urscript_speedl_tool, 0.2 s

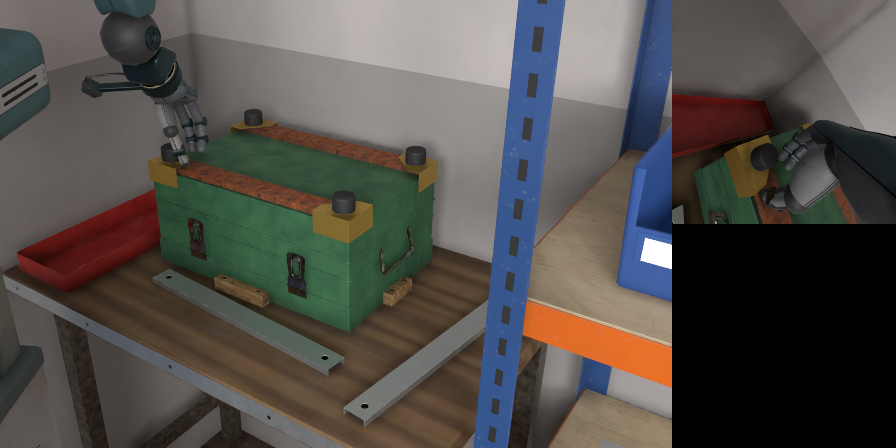R -237 437 1103, 17 98 -3, 15 1 99, 39, tips 15 20 124, 21 75 125, 4 71 125. Base. Camera 634, 0 46 89, 100 1 0

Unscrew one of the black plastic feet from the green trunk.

speedl(in_tool([0.077, -0.002, -0.012, 0.01, 0.27, 0.20]), a=5)
rq_move(177)
set_thumb([0.001, 0.006, 0.001])
set_index([0.001, -0.010, 0.003])
set_middle([0.000, 0.000, 0.000])
set_base([0.000, 0.000, 0.00])
